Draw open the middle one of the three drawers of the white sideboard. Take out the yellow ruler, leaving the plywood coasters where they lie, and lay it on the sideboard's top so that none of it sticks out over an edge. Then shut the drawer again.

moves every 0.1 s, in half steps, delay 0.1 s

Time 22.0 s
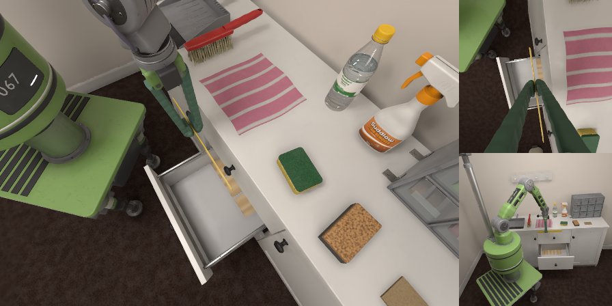C565 R471617321507600503584493554002e411454330

R563458580506498492500
R566472583506498494500
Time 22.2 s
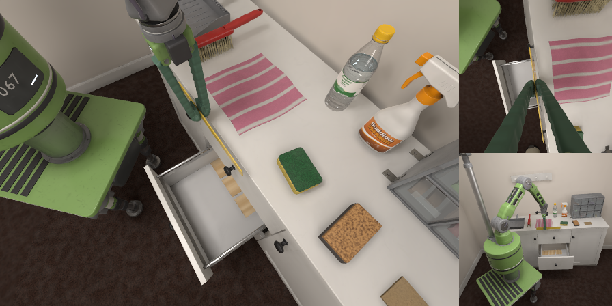C565 R478608330509600504583490555002e410451335

R570488584508498493500
R573500585508500491500
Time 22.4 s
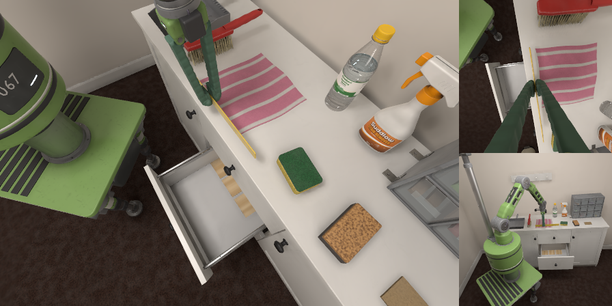C565 R485605339511599506582487555002e411452340

R576508582507500489500
R576512582505500490500
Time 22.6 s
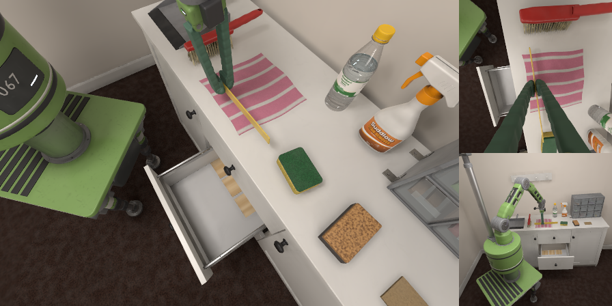C565 R493605349513599508582484555002e414455344

R577514580506500492500
R577512580508500491500
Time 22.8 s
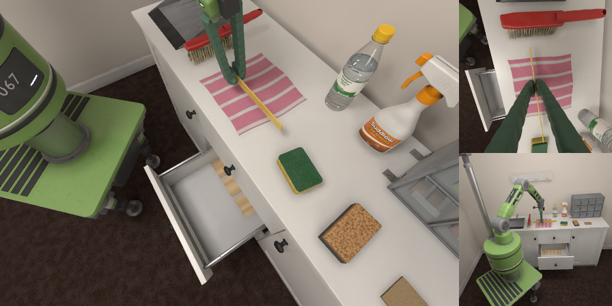C565 R501606358516598510581481555002e417460348

R577512580507500489500
R575512580505500490500
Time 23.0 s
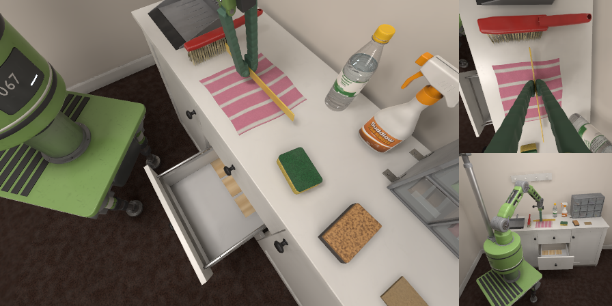C565 R510607366518598512581478554002e420465352

R570512576504500492500
R562512572
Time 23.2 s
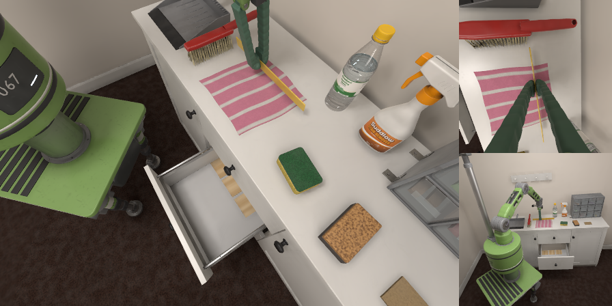C565 R518608375521597513580475554002e423471356

R558510571
R554510566
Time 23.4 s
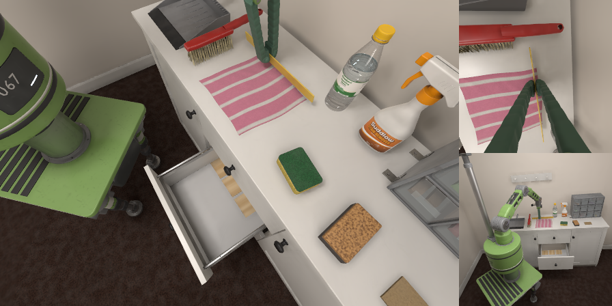C565 R525610383522597514580474554002e426478360

R546512556
R535514543
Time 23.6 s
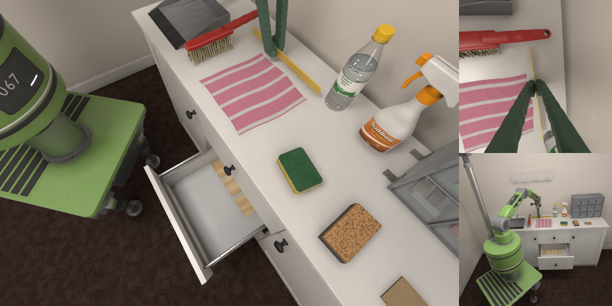C565 R529610389522597514580474554002e429486363

R522516527
R510516511
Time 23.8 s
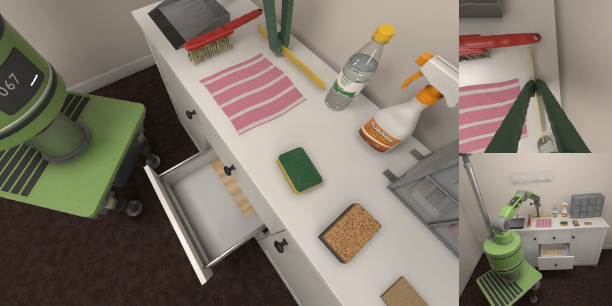C565 R535612395522597514580474554002e430493366

R503510503
hold
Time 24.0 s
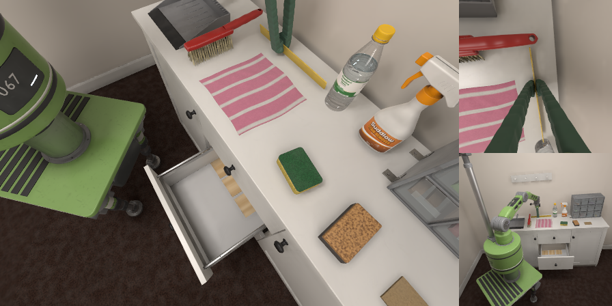C565 R536614397523596514580473554002e431496367

hold
R500500500
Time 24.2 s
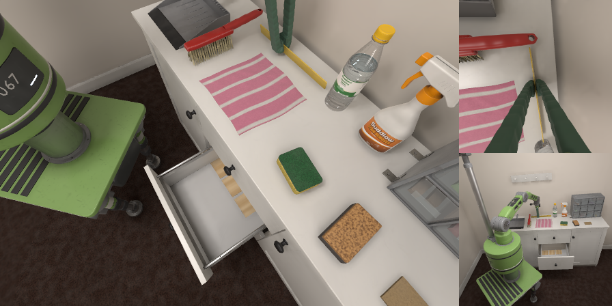C565 R536614397523596515580473554002e431496367

hold
hold
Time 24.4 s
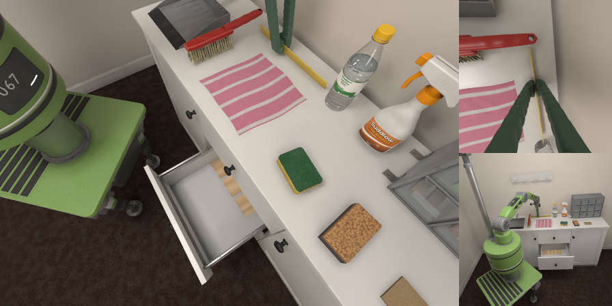C565 R536614397523596514580473554002e431496367

hold
R500500500500500500510
R500500500500500500506
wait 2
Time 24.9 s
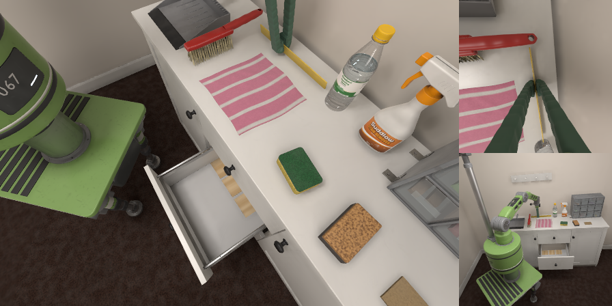C565 R536614397523596514580473554002e431496367

hold
hold
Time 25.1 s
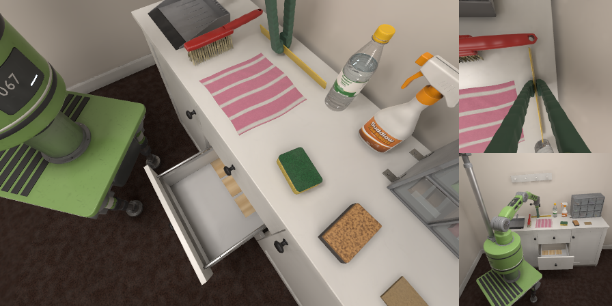C565 R536614397523596514580473554008e431496367

R500500500500500500516
hold
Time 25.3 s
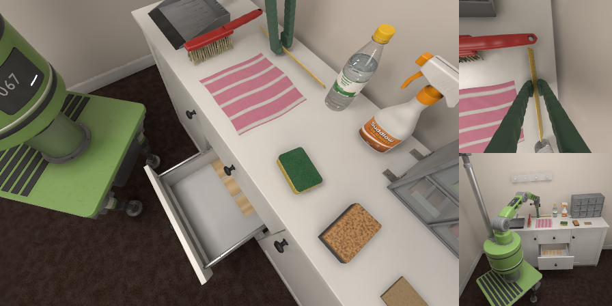C565 R536614397523596514580473554012e431496367

R498498501500500500532
R498496501
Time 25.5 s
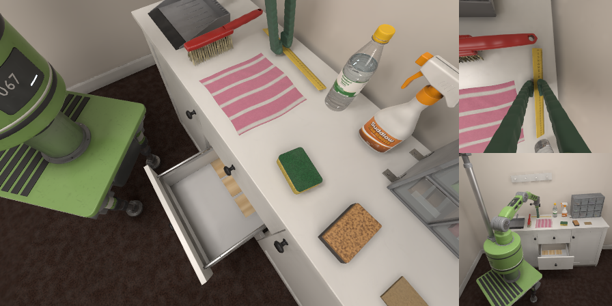C565 R536614397523596514580473554012e431496367

R500492500502500499540
R500492500500500500540
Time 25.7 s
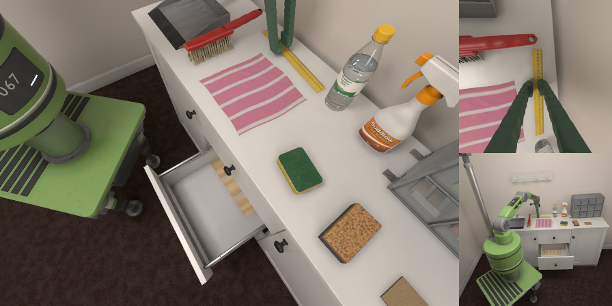C565 R536613397523596514580473554018e431495367

R500494500500500500534
hold
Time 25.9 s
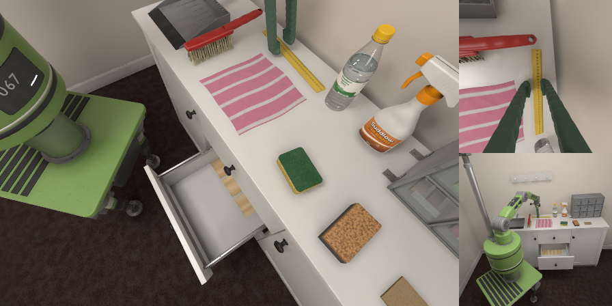C565 R536613397523596515580472554031e430494367

hold
hold
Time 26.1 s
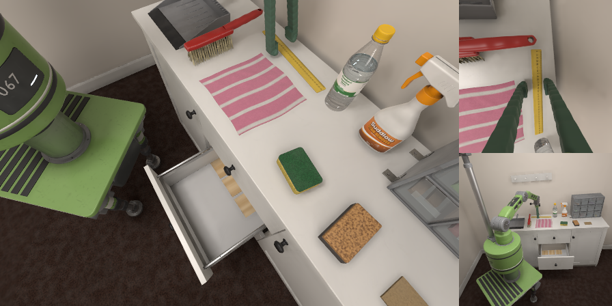C565 R536612397523596515580473554053e430494367

hold
R496482495
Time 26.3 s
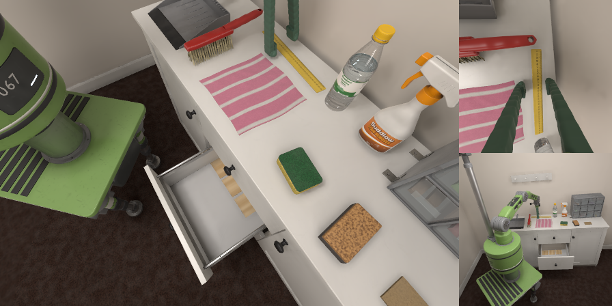C565 R536612397523596515580473554061e430494366

R489464485500498500497
R476454466503498501500
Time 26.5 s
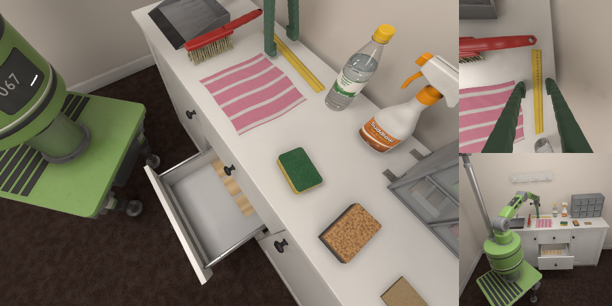C565 R536611396523596515580473554061e430493366

R463460445504498505500
R452470425506496511500
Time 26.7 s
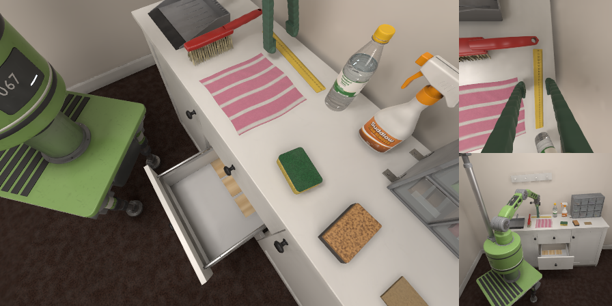C565 R534606393523596516579472554061e428486364

R446480413508496512491
R444486407508496510500
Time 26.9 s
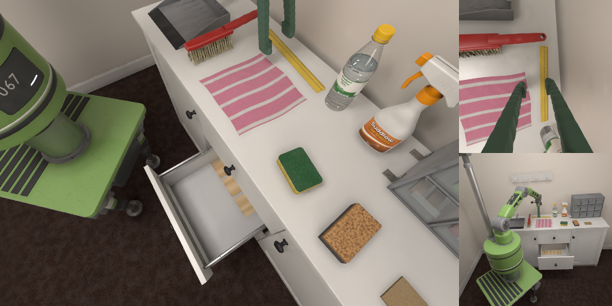C565 R528603385521596518579473555058e426479359

R441486406507494508494
R442488408507494508500
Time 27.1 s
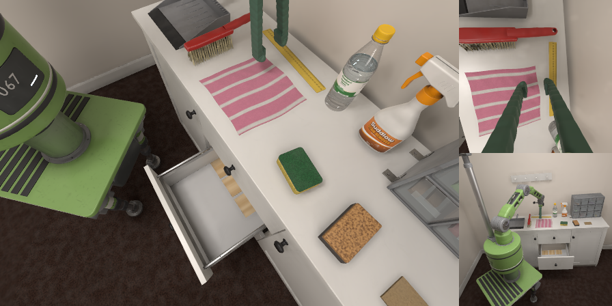C565 R522601375517596521579473555051e425473352

R442492408507496508496
R440496408506496506500
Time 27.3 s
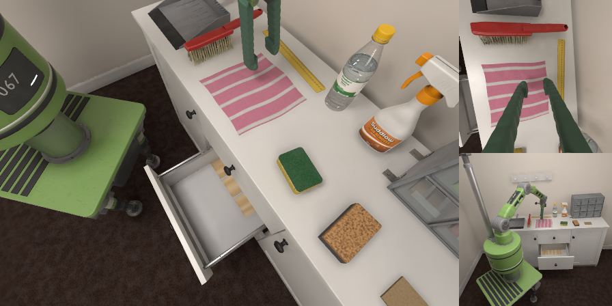C565 R516600365515596525579473556047e422468345

R436500410508496504497
R436504410508496504500
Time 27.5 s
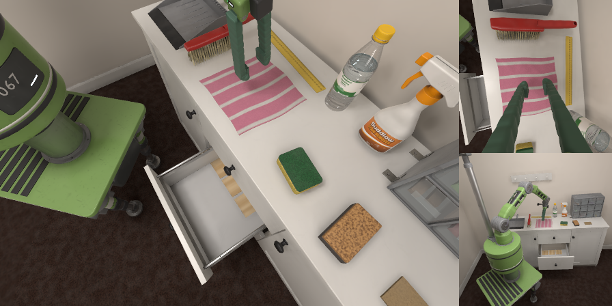C565 R511599358513595527579473556043e420464339

R438510409507496502496
R439516411507496502500
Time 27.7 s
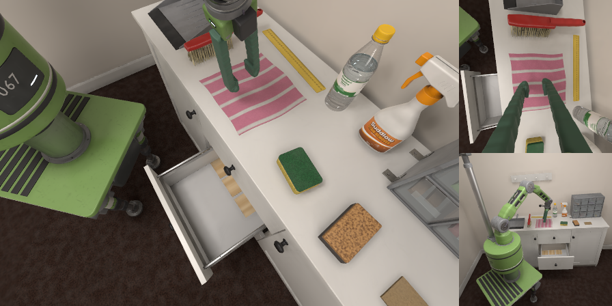C565 R502599345512594531578471556041e417462332

R437520411506498500496
R437524413506500498500
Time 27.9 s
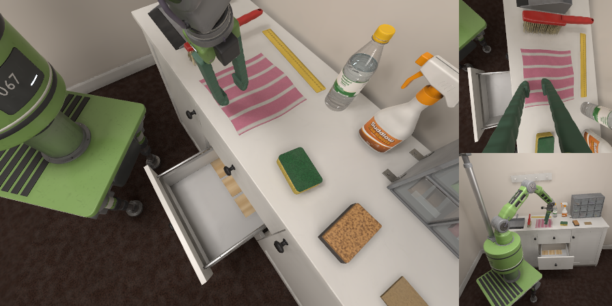C565 R495601336512593534577470556037e415460325

R436528416506500498497
R436534416506500498500
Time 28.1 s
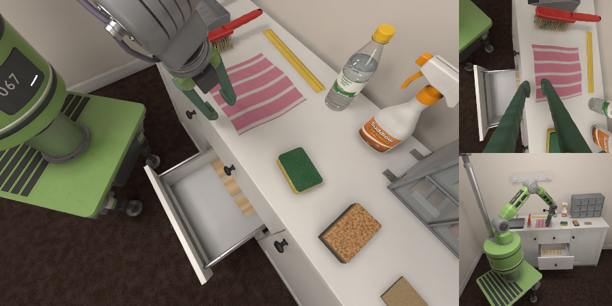C565 R488603326513592536576467555033e412459318

R439540417505500496496
R440544421504500494500
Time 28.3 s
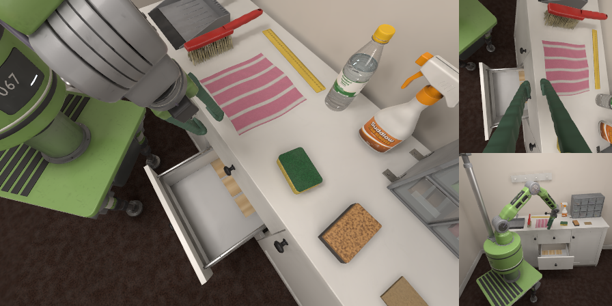C565 R481607317514591539576465554030e410460311

R439548423504502494496
R439554425502504493500
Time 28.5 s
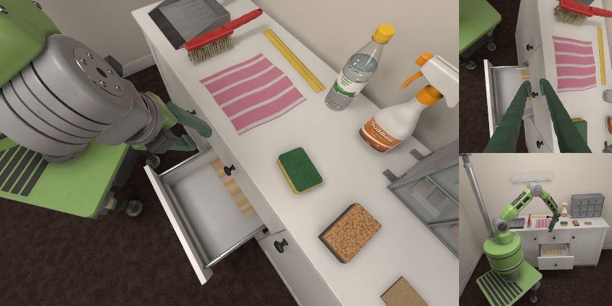C565 R475612308517590541575461554026e408462304

R440558427502504493497
R441562431502504493500
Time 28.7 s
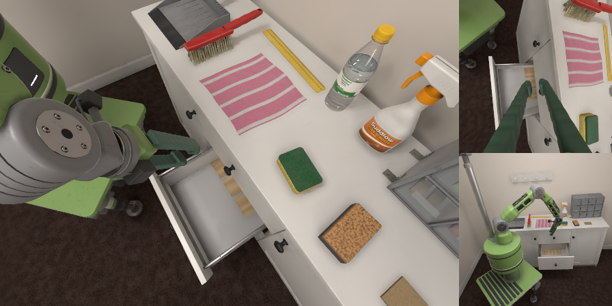C565 R468617300520588542575458552022e405465296

R444566434499504492497
R446570438497506492500
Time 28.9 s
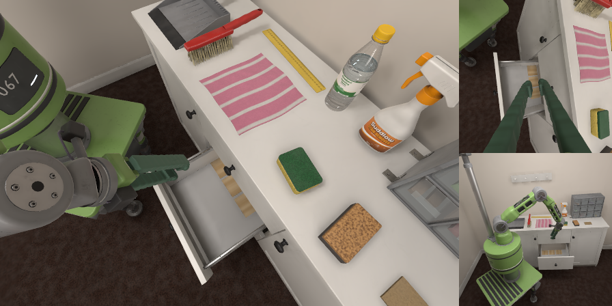C565 R461624293523587543574455550020e403470288

R445576442497506492496
R447582444497506492500
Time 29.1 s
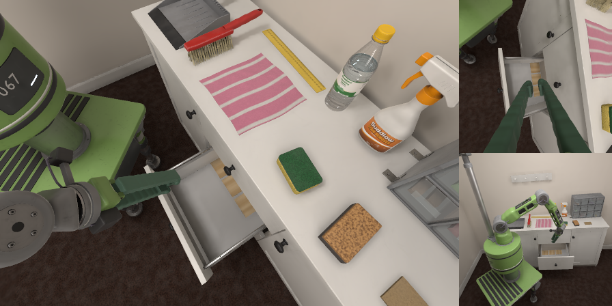C565 R455632286527586543574453549017e400475281

R451584449497506492497
R455588454495506491500
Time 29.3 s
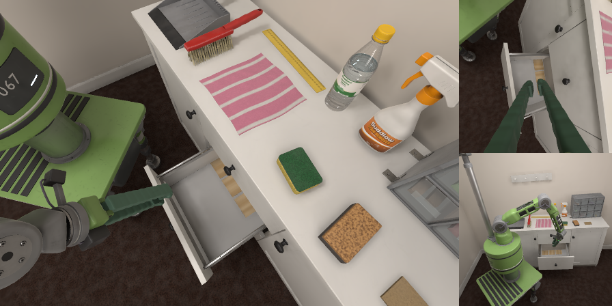C565 R449641280531585542573451547013e397482274

R456592458493506492500
R462596462494506494500
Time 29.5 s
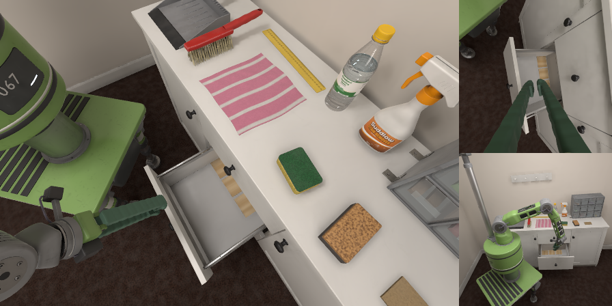C565 R446648276533585541573449546010e394490268

R468600466494506494497
R474604473491506492500
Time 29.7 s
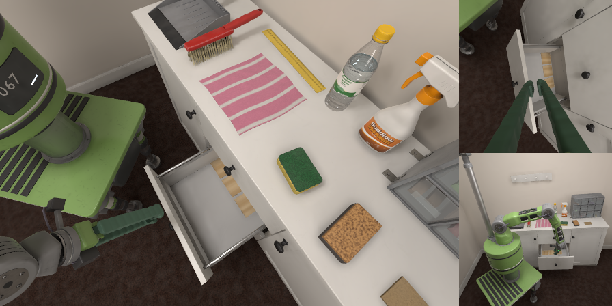C565 R441658271537584539572448546010e391499263

R480604479491504492495
R489598485492504494500
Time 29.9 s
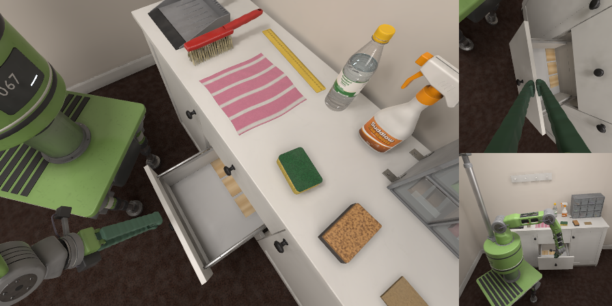C565 R437672268541584536571446545003e389510259

R496590489492504494500
R500568494492504494500
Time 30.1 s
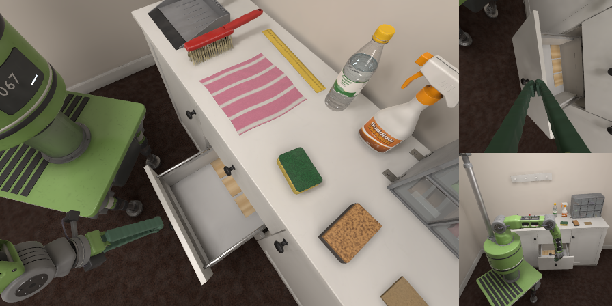C565 R436681266542584535570446546000e387520258

R501544497
R502522499496500499500
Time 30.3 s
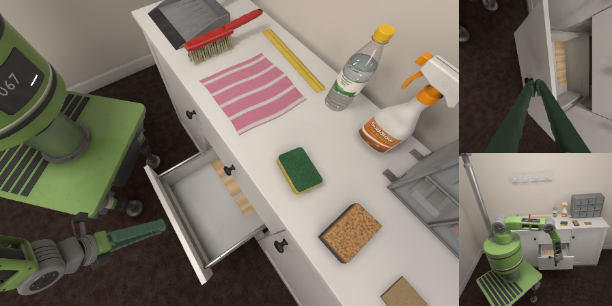C565 R435691265545583532569445546000e386528258

R502506499
hold
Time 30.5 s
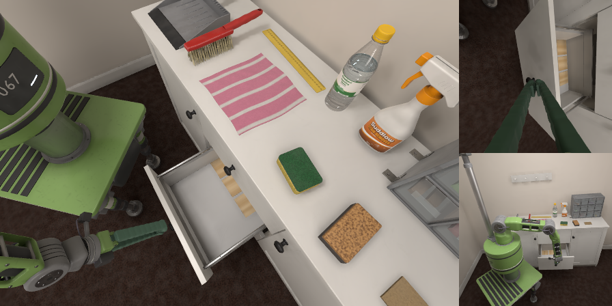C565 R435694265545584531569445547000e386531258

hold
R511500509
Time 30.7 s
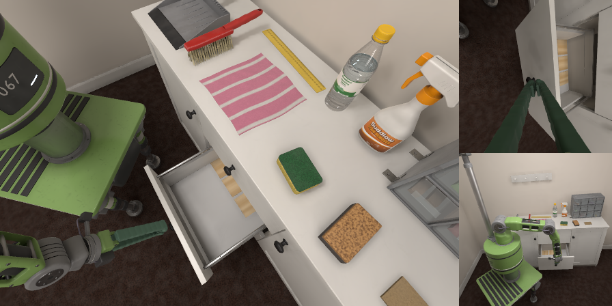C565 R435694265545584530569446548000e387530258

R522500516
R530500520
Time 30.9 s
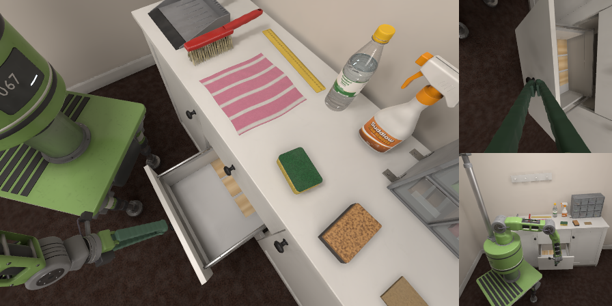C565 R436694266545584530569446548000e387530259

R535500524
R544500530
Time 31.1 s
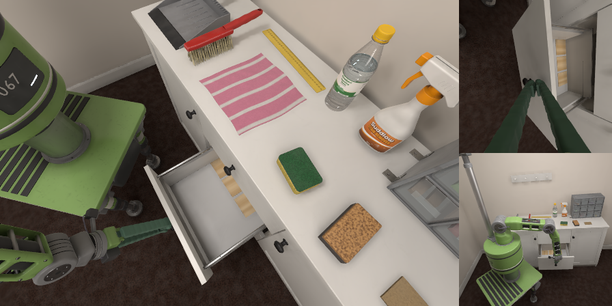C565 R440694268545584530569446548000e390530260

R557500538
R563500544
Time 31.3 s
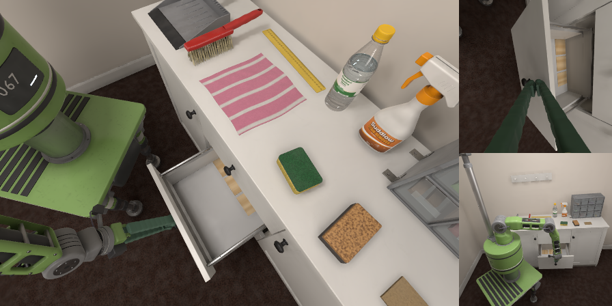C565 R444694271545584530569446547000e394530263

R568500547
R569500549
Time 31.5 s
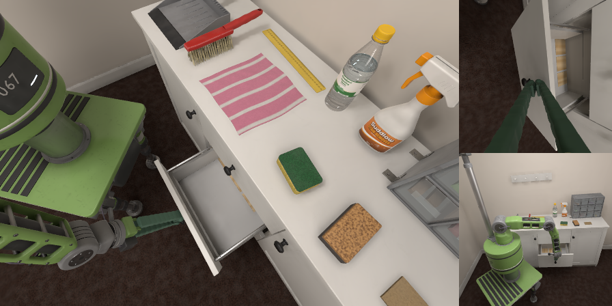C565 R450694275545584530570446547000e399530267

R569500549
R566500547
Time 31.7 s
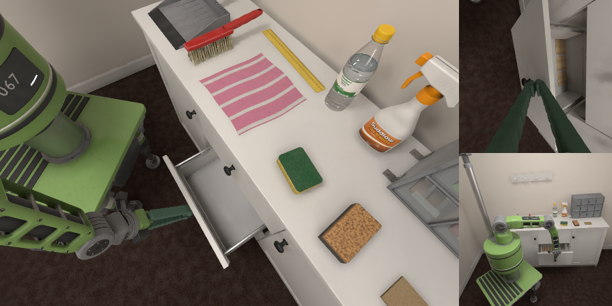C565 R456694279545584530570446548000e404531272

R568500547
R568500547
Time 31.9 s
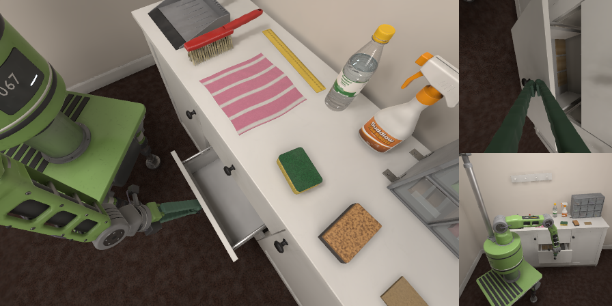C565 R465694285545584530570446547000e409531277

R569500549
R566498547
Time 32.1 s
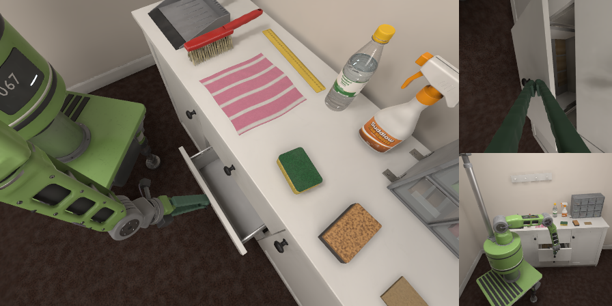C565 R471694289545584530570446547000e413532283

R566498547
R560500541
